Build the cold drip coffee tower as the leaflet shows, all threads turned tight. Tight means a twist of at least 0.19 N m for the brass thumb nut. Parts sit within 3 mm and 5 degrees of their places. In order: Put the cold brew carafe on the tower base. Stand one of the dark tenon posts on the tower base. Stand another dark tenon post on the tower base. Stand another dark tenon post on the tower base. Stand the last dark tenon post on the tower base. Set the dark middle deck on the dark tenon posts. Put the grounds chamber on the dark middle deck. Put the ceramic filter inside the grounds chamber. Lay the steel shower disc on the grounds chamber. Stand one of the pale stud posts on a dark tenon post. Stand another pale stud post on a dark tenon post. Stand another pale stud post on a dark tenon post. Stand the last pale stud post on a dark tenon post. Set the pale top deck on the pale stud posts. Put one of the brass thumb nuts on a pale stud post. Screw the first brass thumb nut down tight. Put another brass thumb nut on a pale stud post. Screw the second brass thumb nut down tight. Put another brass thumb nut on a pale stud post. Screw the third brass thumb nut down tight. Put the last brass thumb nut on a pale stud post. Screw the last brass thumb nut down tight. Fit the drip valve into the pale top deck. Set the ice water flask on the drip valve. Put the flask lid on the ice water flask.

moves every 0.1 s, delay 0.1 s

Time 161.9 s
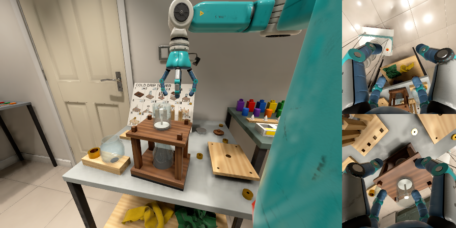C520 R509517351500600498482498402074t500456623i544500623m500544623r457500623e580462344 L404488200500600500402500482077t500545623i545500623m500454623r454500623e398446129 E450520

R537519547500531500500
R537520547500531500500
R537520546501532500500
R536520545501533500500
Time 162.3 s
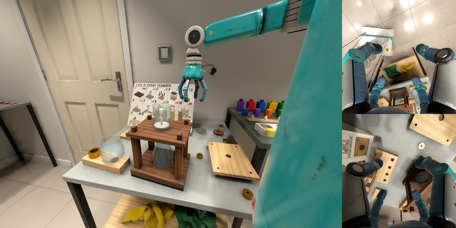C520 R524526371500600498439498421074t500456623i544500623m500544623r457500623e588460340 L404488200500600500402500482077t500545623i545500623m500454623r454500623e398446129 E450520

R533522541501534500500
R529526537501534499500
R525531533501524499500
R522538528501513500500
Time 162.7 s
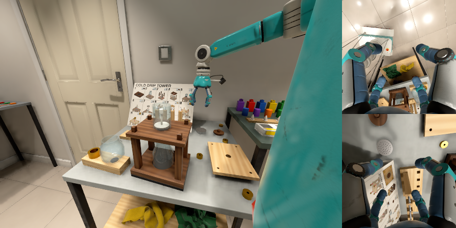C520 R539536389500600499408500460074t500456623i544500623m500544623r457500623e589463340 L404488200500600500402500482077t500545623i545500623m500454623r454500623e398446129 E450520

R515545519
R508548510e489524507
R503543503e489521507
R501535500 Le501497500
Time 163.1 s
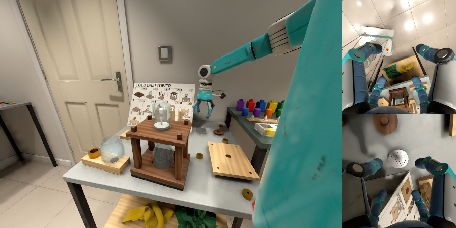C520 R545555397500600500404500471074t500456623i544500623m500544623r457500623e585474344 L404488200500600500402500482077t500545623i545500623m500454623r454500623e398446129 E450520

R500524499
R501515500
R500508499
hold
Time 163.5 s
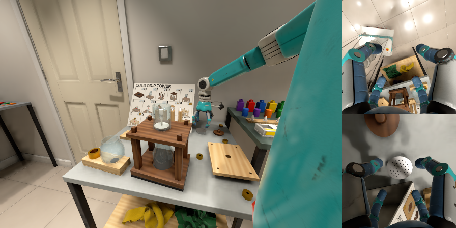C520 R546568397500600500404500471074t500456623i544500623m500544623r457500623e582480345 L404488200500600500402500482077t500545623i545500623m500454623r454500623e398446129 E450520

hold
hold
R501505500
R501512500
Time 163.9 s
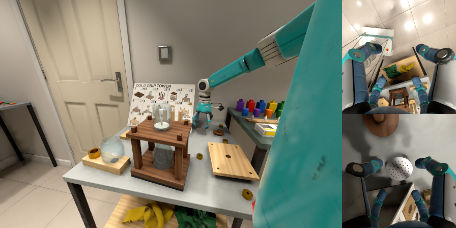C520 R546568397500600500404500471074t500456623i544500623m500544623r457500623e582480345 L404488200500600500402500482077t500545623i545500623m500454623r454500623e398446129 E450520

R501518499
R501519499
R500515499
R500510500
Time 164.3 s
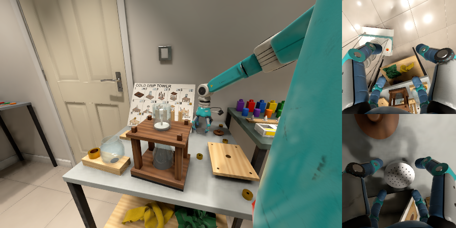C520 R546575397500600500404500470074t500456623i544500623m500544623r457500623e580485345 L404488200500600500402500482077t500545623i545500623m500454623r454500623e398446129 E450520

R500505500
hold
hold
hold
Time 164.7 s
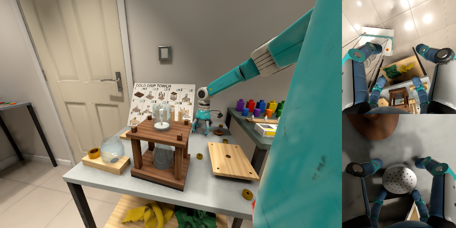C520 R546579397500600500404500471074t500456623i544500623m500544623r457500623e579487345 L404488200500600500402500482077t500545623i545500623m500454623r454500623e398446129 E450520

hold
Rt500504500i496500500m500496500r504500500
Rt500505500i495500500m500495500r505500500
Rt500505500i495500500r505500500
Rt500505500i495500500m500495500r505500500
Rt500505500i495500500m500495501r505500500
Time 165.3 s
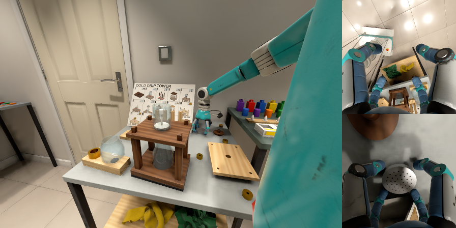C520 R546579397500600500404500471065t500461623i540500623m500540623r461500623e579487345 L404488200500600500402500482077t500545623i545500623m500454623r454500623e398446129 E450520

Rt500506500i495500500r505500500
Rt500506500i495500500m500495500r505500500
Rt500506500i495500500m500494500r505500500
Rt500502499i498500499m500497499r502500499
Rt500515495i479500493m500478493r521500493
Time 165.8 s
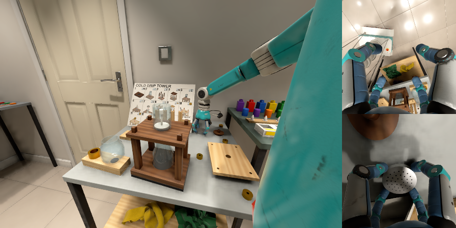C520 R546578397500600500404500471055t500467623i534500623m500535623r466500623e579487345 L404488200500600500402500482077t500545623i545500623m500454623r454500623e398446129 E450520

Rt500528487i462500481m500461480r538500480
Rt500536480i454500470m500452469r547500469
R501497499t500534480
R501489499t500533481
R500480499m500452469
R497470496t500532482i457500472
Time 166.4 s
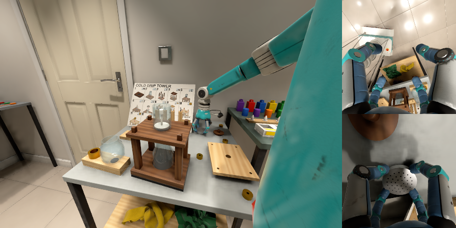C520 R546577397500600500404500471052t500470622i531500622m500535623r467500622e580486345 L404488200500600500402500482077t500545623i545500623m500454623r454500623e398446129 E450520

R493463490
R486459481500494500500
R479459472500487500500
R474459467500480500500
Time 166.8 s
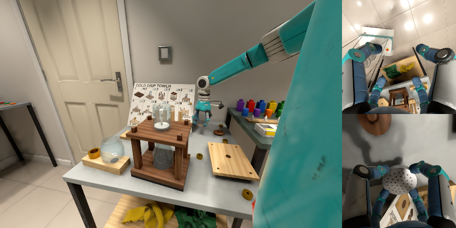C520 R542563393500600501405500467052t500470622i531500622m500535623r467500622e584476344 L404488200500600500402500482077t500545623i545500623m500454623r454500623e398446129 E450520

R472461464499476500500
R472462463499476500500
R471462462500477500500
R470462461500479500500
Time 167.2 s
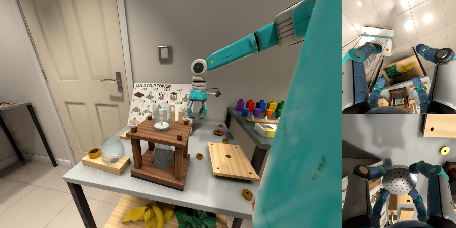C520 R531546378500600500421500439052t500470622i531500622m500535623r467500622e587466342 L404488200500600500402500482077t500545623i545500623m500454623r454500623e398446129 E450520

R470463461499479500500
R471463462499479500500
R471463462500479500500i457501472m499452469r546501470
R471462461500479500500i457501472m499452469r546501470
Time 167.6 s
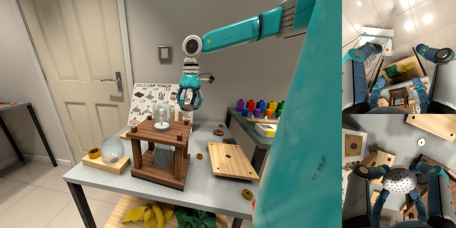C520 R518531362500600500444500417052t500470622i531500622m500535623r467500622e586462342 L404488200500600500402500482077t500545623i545500623m500454623r454500623e398446129 E450520

R470462461499479500500i457501472m499452469r546501470
R470464462499476500500i457502472m499452468r546501469
R471466461500474500500i457502472m499452468r546502469
R472472463500478500500i457502472m499452468r546502469
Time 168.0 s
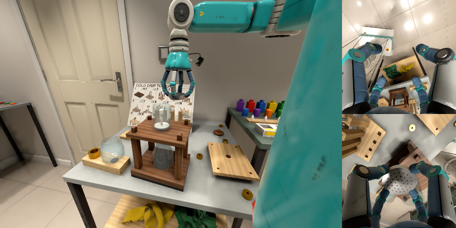C520 R505515345500600500474500403052t500470622i531500622m500535623r467500622e577462346 L404488200500600500402500482077t500545623i545500623m500454623r454500623e398446129 E450520

R475481467500484500500i457502472m499452468r546502469
R483500478500492500500i457502472m499452468r546502469
R493517489i457502472m499452468r546502469e490505502
R499520496499500500500i457502472m499452468r546502469e500506501
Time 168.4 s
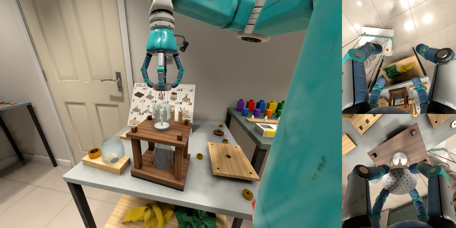C520 R494508332500600501499501400052t500470622i531500622m500535623r467500622e564464349 L404488200500600500402500482077t500545623i545500623m500454623r454500623e398446129 E450520

R500514499i457502472m499452468r546502469
R500507500i457502472m499452468r546502469
Ri457502472m498452468r546502469
Ri457502472m498452468r546502469
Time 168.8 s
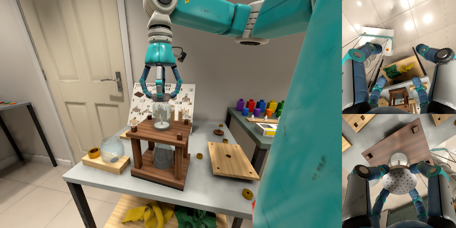C520 R494515331500600500499500400052t500470622i531500622m500535623r467500622e563466350 L404488200500600500402500482077t500545623i545500623m500454623r454500623e398446129 E450520

R501498499i457502472m498452468r546502469
Ri457503472m498452468r546502469
Ri457503472m498452468r546502469
Ri457503472m498452468r546503469
Ri457503472m498452468r546503469
R500499500i457503472m498452467r546503469
R500501500i457503472m498452467r546503469
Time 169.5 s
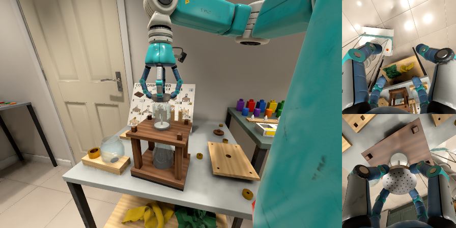C520 R494515331500600500499500400052t500470622i531500622m500535623r467500622e563466350 L404488200500600500402500482077t500545623i545500623m500454623r454500623e398446129 E450520

R501504501i457503472m498452467r546503469
R501506501499500501500t500532483i457503473m498452468r546503469
R501506500i457503473m498452468r546503469
R501505500i457503473m498452468r547503469
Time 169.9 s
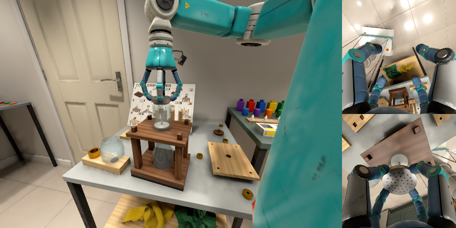C520 R494517332499600499499499400052t500470622i531500622m500535623r467500622e564467350 L404488200500600500402500482077t500545623i545500623m500454623r454500623e398446129 E450520

R500504500i457503473m498452468r547503469
R500505499i457503473m498452468r547503469
R500505499i457503473m498452468r547503469
Ri457503473m498452468r547503469
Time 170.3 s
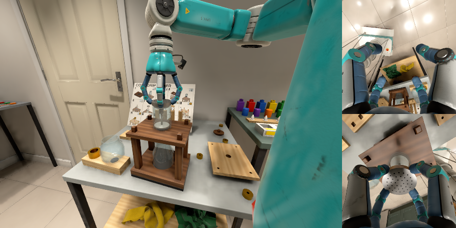C520 R494520332499600499499499400052t500470622i532500622m500535623r467500622e564468350 L404488200500600500402500482077t500545623i545500623m500454623r454500623e398446129 E450520

R501500500t500531483i457503473m498452468r547503469
Ri457503473m498452468r547503469
Ri457503473m498452468r547503469
Ri457503473m498452468r547503468
Ri457503473m498452467r547503468
Rt500525489i465502482m498460479r539502479
Rt500509497i487501496m499484496r515501496
Rt500499500i501500500m500501500r499500500
Rt500498500i502500500m500502500r498500500
Rt500497500i502500500m500503500r497500500
